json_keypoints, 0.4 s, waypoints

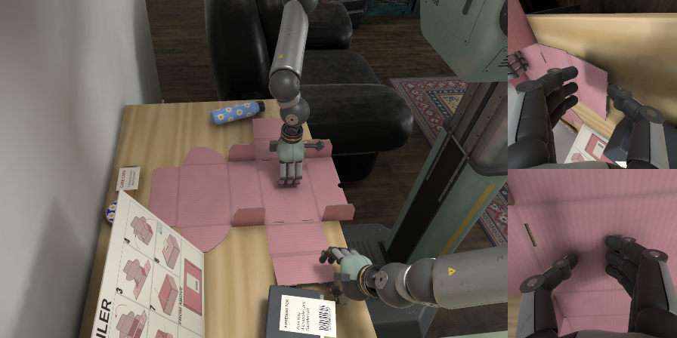R 411 -43 20, 0 0 -100, 0 100 0, 37, tips 0 -29 144, 23 25 146, 0 26 146, -23 26 146. L 363 307 47, 22 -56 -79, 16 83 -54, 40, tips 0 30 145, 23 -28 147, 0 -28 147, -23 -28 147. Base. Camera 618 734 852, -10 -69 -72, -99 11 3
{"right": {"points": [411.3, -43.0, 139.9, 411.3, -71.5, 19.9, 411.3, -14.6, 19.9], "thumb": [0.0, -29.1, 144.3], "index": [23.0, 25.3, 145.8], "middle": [0.0, 25.6, 145.8], "ring": [-23.0, 25.5, 145.8]}, "left": {"points": [336.3, 374.7, 142.6, 367.7, 331.5, 31.0, 358.3, 282.3, 63.4], "thumb": [0.0, 29.6, 145.0], "index": [23.0, -27.7, 146.6], "middle": [0.0, -27.7, 146.6], "ring": [-23.0, -27.6, 146.5]}, "base": [0.0, 0.0, 0.000]}

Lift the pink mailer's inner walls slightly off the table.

{"right": {"points": [410.2, -44.5, 131.1, 409.9, -73.5, 11.0, 409.8, -14.6, 11.3], "thumb": [0.0, -28.6, 144.8], "index": [23.0, 26.4, 146.3], "middle": [0.0, 27.1, 146.8], "ring": [-23.0, 27.1, 146.8]}, "left": {"points": [339.5, 361.6, 140.1, 370.3, 318.2, 28.5, 360.5, 268.9, 61.0], "thumb": [0.0, 29.7, 145.2], "index": [23.0, -27.5, 146.9], "middle": [0.0, -27.5, 146.9], "ring": [-23.0, -27.5, 146.9]}, "base": [0.1, 0.0, 0.000]}
